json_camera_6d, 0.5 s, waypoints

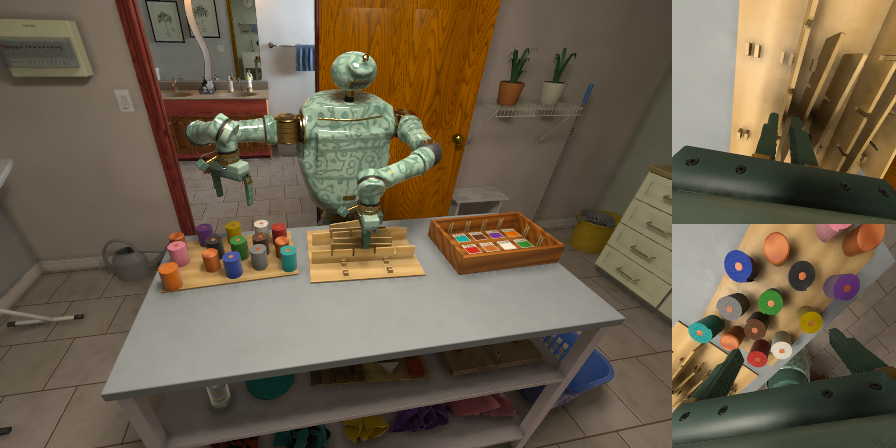R -319 -85 986, -3 84 54, -90 -26 35, 110. L 95 62 1016, -2 85 53, -13 -53 84, 16. Base. Camera 1492, 2 -85 -53
{"right": {"position": [-0.319, -0.085, 0.986], "rotation": [-0.433, 0.479, -0.764, -0.901, -0.255, 0.351], "gripper": 0.110}, "left": {"position": [0.095, 0.062, 1.016], "rotation": [-0.992, 0.045, -0.119, -0.125, -0.527, 0.841], "gripper": 0.016}, "base": [0.000, 0.000, 0.000]}

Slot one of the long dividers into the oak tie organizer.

{"right": {"position": [-0.319, -0.085, 0.986], "rotation": [-0.433, 0.479, -0.764, -0.901, -0.255, 0.351], "gripper": 0.110}, "left": {"position": [0.094, 0.089, 1.034], "rotation": [-0.993, 0.042, -0.112, -0.117, -0.529, 0.841], "gripper": 0.016}, "base": [0.000, 0.000, 0.000]}
